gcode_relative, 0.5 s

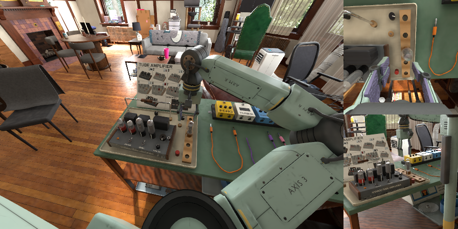R 611 78 170, 0 0 -100, 10 -100 0, 55. Base. Camera 234 26 536, 69 23 -69, 32 -95 0

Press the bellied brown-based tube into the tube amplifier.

G91 G1 X7.3 Y-14.7 Z-9.3 A-0.1 B0.0 C-0.3 S54.7
